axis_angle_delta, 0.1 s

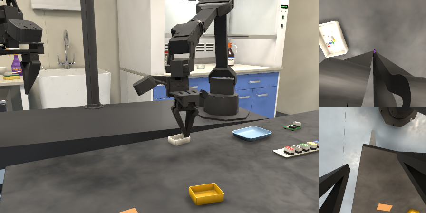R 307 -201 157, 3 0 -100, -59 81 -2, 66. L 391 170 50, 5 4 -100, 98 -18 5, 2. Camera 928 -68 259, -92 30 -24, 31 95 0

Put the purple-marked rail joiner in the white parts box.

right position: 0.0 0.0 0.0
left position: -3.5 0.6 1.1; gripper: 0.0
